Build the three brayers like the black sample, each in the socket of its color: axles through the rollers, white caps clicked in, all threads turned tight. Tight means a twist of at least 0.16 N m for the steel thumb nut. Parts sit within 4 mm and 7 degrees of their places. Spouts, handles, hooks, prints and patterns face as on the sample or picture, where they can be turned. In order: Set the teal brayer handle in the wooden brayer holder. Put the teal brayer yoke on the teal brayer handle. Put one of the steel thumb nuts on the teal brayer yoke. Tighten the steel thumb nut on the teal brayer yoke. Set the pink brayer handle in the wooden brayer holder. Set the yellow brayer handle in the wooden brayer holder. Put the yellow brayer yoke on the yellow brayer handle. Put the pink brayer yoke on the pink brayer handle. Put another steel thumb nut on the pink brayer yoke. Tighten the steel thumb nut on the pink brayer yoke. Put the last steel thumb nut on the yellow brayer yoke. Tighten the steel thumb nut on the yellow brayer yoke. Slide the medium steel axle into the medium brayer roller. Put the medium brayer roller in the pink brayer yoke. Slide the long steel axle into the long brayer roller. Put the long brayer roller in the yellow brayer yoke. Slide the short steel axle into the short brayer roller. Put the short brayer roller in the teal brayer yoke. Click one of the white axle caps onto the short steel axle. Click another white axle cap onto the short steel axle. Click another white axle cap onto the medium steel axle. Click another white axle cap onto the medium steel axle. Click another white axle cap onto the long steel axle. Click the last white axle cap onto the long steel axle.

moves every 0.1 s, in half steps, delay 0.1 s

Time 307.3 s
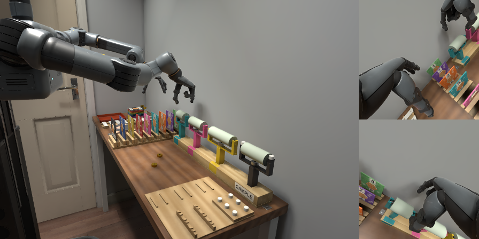C517 R510555526499600501591500541039t517509615i527587622m506544575r487540567e460516427 L465557583501600500403501475096t517513622i529394623m506393625r482393621e357484592

R526440413499516502500t500511494i499490489 L492538534500490500500
R529444410499516502500t500509498i499490494e509482437 L497526518500494500500
R530450408499516502500t500505499i499490498e507476436 L498514506
R529452405500516500500t500503500i499495500
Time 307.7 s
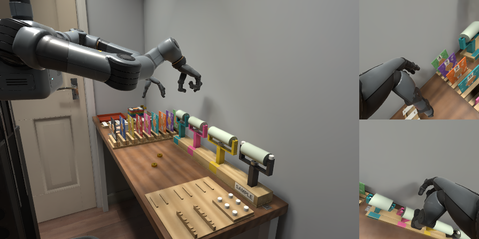C517 R516542508499600501596501529020t517522608i526573609m506544575r487540567e463512414 L464564589500600500405500468096t517513622i529394623m506393625r482393621e358485592

R529458402500516500500t500501500i500496500
R530464401497516500500i500498500
R533470400497516500500t500501500
R534476399500516500500t500499500i500498500
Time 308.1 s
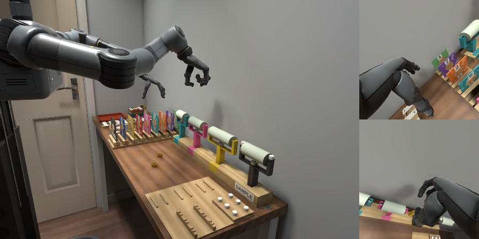C517 R522534487499600500598500518015t517524608i526568609m506544575r487540567e462510400 L463564589500600500405500469096t517513622i529394623m506393625r482393621e358485592

R533484398500516500500t500503499i499494498m500500498r500500498
R531490396499516502500t500501500i500499500m500500499r500501500e482488440
R531500396499516502500i500501500m500500501r500501500e479488440
R533510398500516500500m500500501r500500501
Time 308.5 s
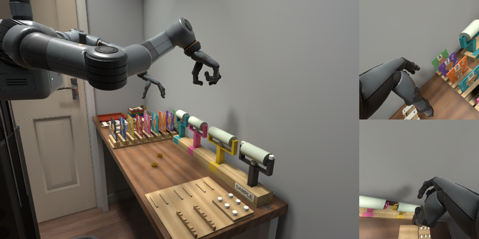C517 R530531465499600501600501506012t517526607i526564608m506544574r487540566e458508387 L464564589500600500405500469096t517513622i529394623m506393625r482393621e358485592

R533522400498516499500
R532530402498516499500
R529544405500516500500
R528554411500516500500
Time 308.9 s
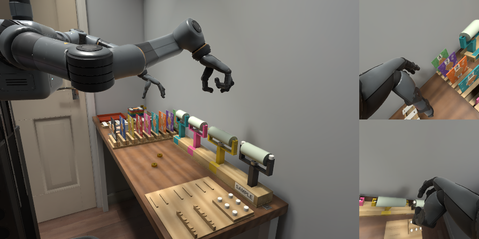C517 R537536444500600500600500494013t517526608i526567609m506544575r487540567e452509377 L463564589500600500405500469096t517513622i529394623m506393625r482393621e358485592

R525568422499516502500
R522576429500516500500e481516479
R520586438498516499500e482520484
R517592446498516499500e484526491
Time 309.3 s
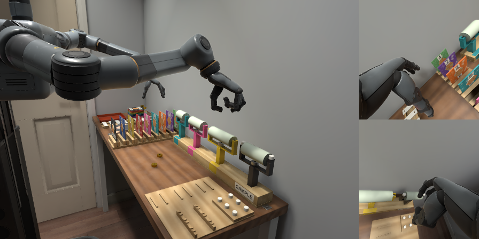C517 R542551427499600501598501483013t517526608i526567609m506544575r487540567e448513372 L464564589500600500405501469096t517513622i529394623m506393625r482393621e358485592

R513598455500516500500e488532499
R510600463500516500500
R510602470498514499500
R508606476498514499500
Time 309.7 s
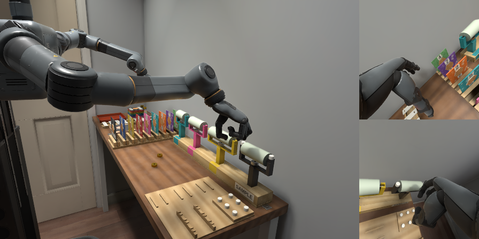C517 R545572418499600500596501471013t517526608i526567609m506544575r487540567e446521374 L463564589500600500405500469096t517513622i529394623m506393625r482393621e358485592

R506608482501516498500
R504606488501516498500
R501602491498516499500e501538536
R502592494498514499500e505532538
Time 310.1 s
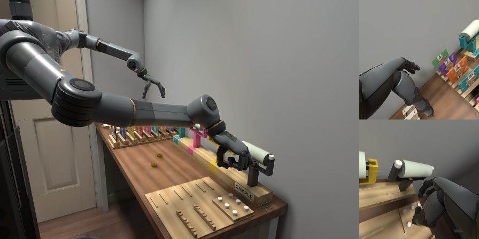C517 R546595414499600500592501461013t517526608i526567609m506544575r487540567e446530381 L464564589500600500405501469096t517513622i529394623m506393625r482393621e358485592

R502568497498510499500
R498544499500506500500
R498520499
hold
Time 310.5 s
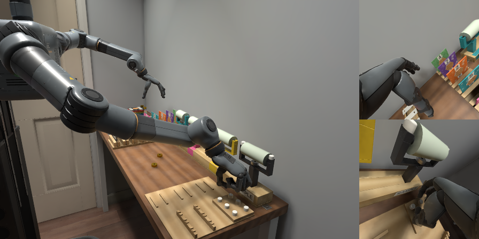C517 R546608414499600500589501455013t517526608i526567609m506544575r487540567e446534386 L464564589500600500405500468096t517513622i529394623m506393625r482393621e358485592

hold
hold
R500506503
R500512503500500497500
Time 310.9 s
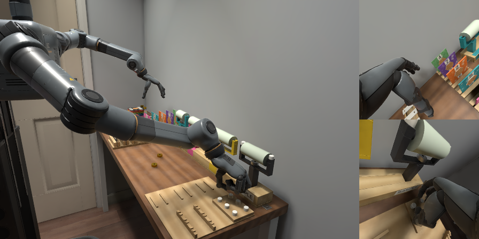C517 R546608414499600500589501455013t517526608i526567609m506544575r487540567e446534386 L463564589500600500405500468096t517513622i529394623m506393625r482393621e358485592

R499520502
R498524499
R500522500
R500516500
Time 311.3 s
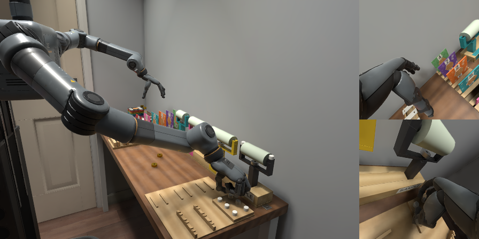C517 R546613414500600500589500454013t517526608i526567609m506544575r487540567e446536388 L463564589500600500405500469096t517513622i529394623m506393625r482393621e358485592

hold
R498502499500502500500
R500500500
hold
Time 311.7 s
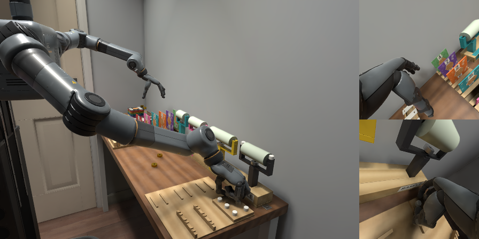C517 R546614414500600500589500454013t517526608i526567609m506544575r487540567e446537389 L463564589500600500405500469096t517513622i529394623m506393625r482393621e358485592

Rt500503500i500498500
Rt500505500i500495500
hold
Ri500495500
Ri500495500
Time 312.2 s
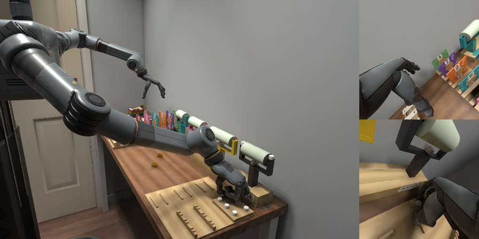C517 R546614414500600500589500454007t517530608i525562609m506544575r487540567e446537389 L463564589500600500405500469096t517513622i529394623m506393625r482393621e358485592

Rt500501500i500495500
Rt500502500i500495500
Rt500498500i500499500
Rt500501499i500498499m500500499r500500499
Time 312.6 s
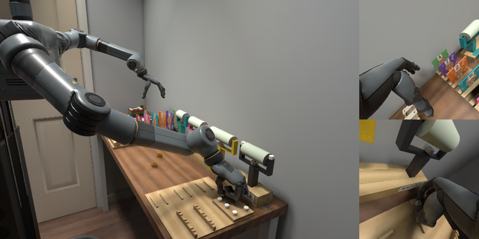C517 R546614414500600500589500454003t517531608i525558609m506544575r487540567e446537389 L463564589500600500405500469096t517513622i529394623m506393625r482393621e358485592

Rt501504497i500496497m500500497r500500497
Rt501508496i499494496
Rt501506497m500500497r500500497
Rt501507498i499493497m500500497r500500497
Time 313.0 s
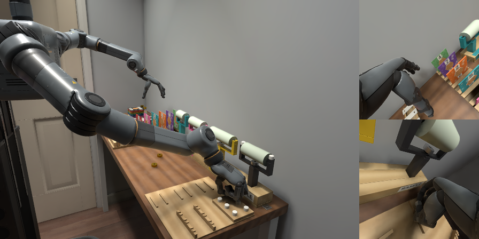C517 R546614414500600500589500454002t517532606i525557608m506544572r487540564e446537389 L464564589500600500405500469096t517513622i529394623m506393625r482393621e358485592

Rm500500497r500500497
Rm500500497r500500497
R500498500m500500497r500500497
R500492500
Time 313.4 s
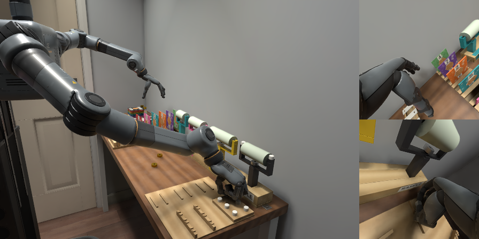C517 R546614414500600500589500454002t517532607i525557609m506544569r487540561e446537389 L463564589500600500405500469096t517513622i529394623m506393625r482393621e358485592

R500482500m500500497r500501497
R499460502500498500500
R499438502500494500500m500500497
R498416506500492500500e499464460
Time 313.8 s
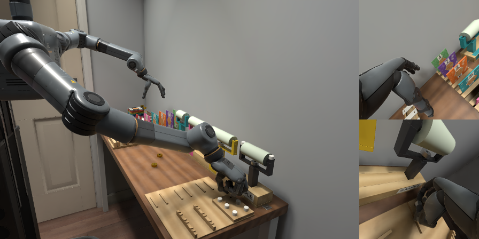C517 R546608414500600500589500455002t517532607i525557609m506544566r487541557e446534385 L464564589500600500405500469096t517513622i529394623m506393625r482393621e358485592

R496402512500490500500m500501498r500501499e501458458
R495394521500488500500e501458464
R490394527500488500500e504460471
R487398538500488500500
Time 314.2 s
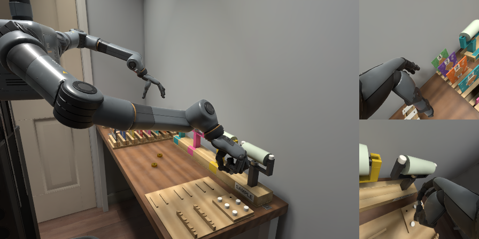C517 R545588418501600500592499462003t517532607i525557609m506545563r487542557e446525377 L463564589500600500405500469096t517513622i529394623m506393625r482393621e358485592

R485404548499488502500
R481410560500486503500
R478418568502486501500
R475428576500488500500
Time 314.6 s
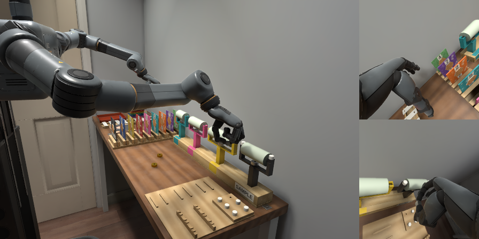C517 R541567429501600500596499471003t517532607i525557609m506545563r486542556e448520376 L463564589500600500405500469096t517513622i529394623m506393625r482393621e358485592

R472438583500488500500e523486526
R470450592500488500500e524488532
R467460597500488503500e525492540
R467470600500488503500e525498548
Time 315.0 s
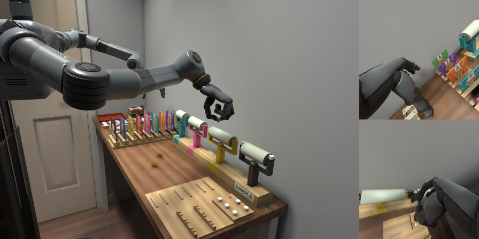C517 R535555447501600500598499480003t517532607i525557609m506545563r486542556e453518383 L463564589500600500405500469096t517513622i529394623m506393625r482393621e358485592

R466478601500486500500e524502552
R465488603500486500500e522506555
R465494603500488500500e519506559
R465500603500488500500e519504566
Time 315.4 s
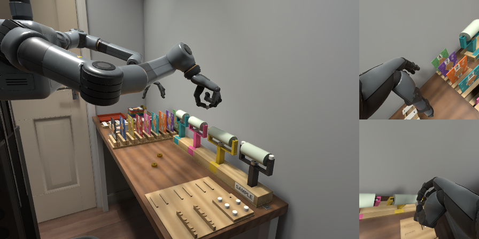C517 R527551469500600500599500489003t517532607i525557609m506545563r486542556e458519395 L463564589500600500405500468096t517513622i529394623m506393625r482393621e358485592

R466504604502488501500t502507498i499492496r500501500e515504568
R465508603502488501500e511506567
R465514603500488500500e507506569
R465518603500486500500e504504572
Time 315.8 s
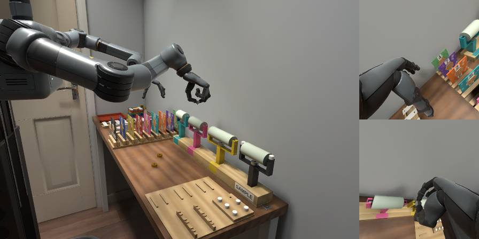C517 R520552491500600500600500498003t517532607i525556609m506545563r486543556e460519410 L463564589500600500405500468096t517513622i529394623m506393625r482393621e358485592

R466520601501486498500e500504572
R465526598501488498500e496504574
R464530600500488500500
R467532600500488500500
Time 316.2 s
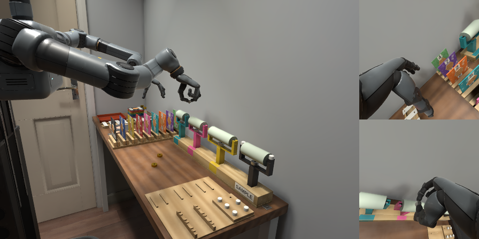C517 R512557512500600500600500507003t517532607i525556609m506545563r486543556e459520426 L463564589500600500405500468096t517513622i529394623m506393625r482393621e358485592

R467534597503488500500
R468540595503488500500
R470544589501488498500
R474544573501488498500e476498564
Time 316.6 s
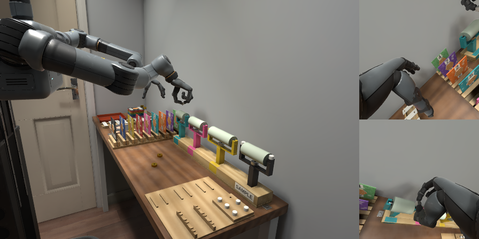C517 R505565533500600500599500516003t517532607i525556609m506545563r486543556e454521443 L463564589500600500405500468096t517513622i529394623m506393625r482393621e358485592

R480542555500490500500
R490530530
R496518512503498500500
R500508500
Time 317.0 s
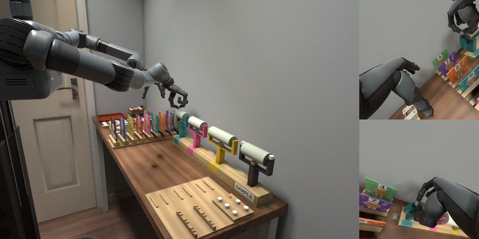C517 R501573544500600500598500522003t517532607i525556609m506545563r486543556e450521451 L463564590500600500405500468096t517513622i529394623m506393625r482393621e358485592

hold
hold
R499500502
hold
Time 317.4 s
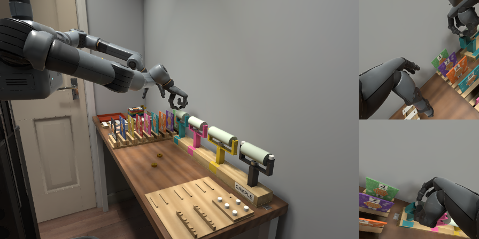C517 R501574543500600501598500522003t517532607i525556609m506545563r486543556e450521450 L464564589500600500405500469096t517513622i529394623m506393625r482393621e358485592

R500500500
R501502498
R501504498
R500506500
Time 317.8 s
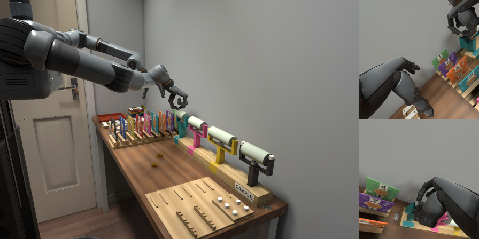C517 R502574544500600501598500522003t517532607i525556609m506545563r486543556e450522450 L463564589500600500405500469096t517513622i529394623m506393625r482393621e358485592

R499508502
R499510502
R500508500
R501506498
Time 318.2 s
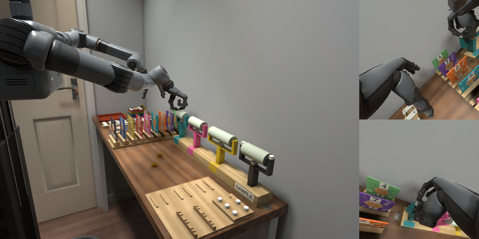C517 R501576544500600501598500522003t517532607i525556609m506545563r486543556e449522451 L463564589500600500405500469096t517513622i529394623m506393625r482393621e358485592

R501506498
hold
R500500500
hold
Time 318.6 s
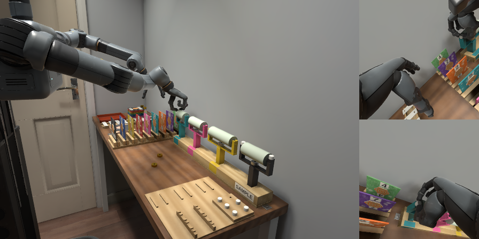C517 R501576544500600501598499522003t517532607i525556609m506545563r486543556e449522451 L463564589500600500405501468096t517513622i529394623m506393625r482393621e358485592

hold
hold
hold
Ri499492495
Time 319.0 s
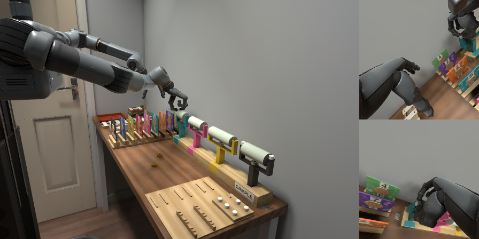C517 R501576544500600501598500522003t517532607i525556609m506545563r486543556e449522451 L463564589500600500405500469096t517513622i529394623m506393625r482393621e358485592

hold
Rt502506498i499493495
Rt501503499i500497498
Rt500499500i500501500
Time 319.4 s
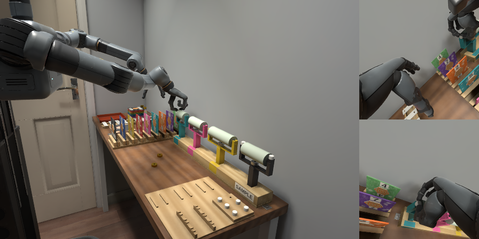C517 R501576544500600501598500522003t517532607i525556609m506545563r486543556e449522451 L463564589500600500405500469096t517513622i529394623m506393625r482393621e358485592

hold
Rt500498500i500502500
Rt500498500i500502500
Rt500496500i500504500
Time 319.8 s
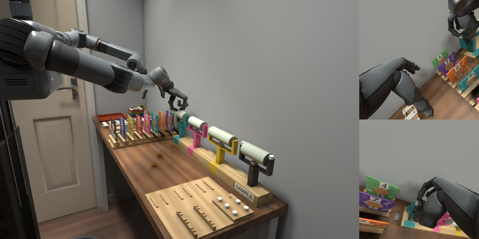C517 R501576544500600501598500522005t517530607i525558609m506545563r486543556e449522451 L463564589500600500405500469096t517513622i529394623m506393625r482393621e358485592

Rt500496500
Rt500499500i500504500m500499505r500498504
Rt500502500m500498507r500499505
Rm500498508r500499505
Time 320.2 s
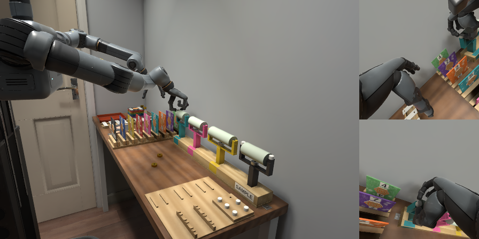C517 R502576544500600501598500522010t517527607i525562609m506544566r487542558e449522451 L463564589500600500405500469096t517513622i529394623m506393625r482393621e358485592

Rt501502500m500500506r500499506
Rm500501505
Rr500499504
hold
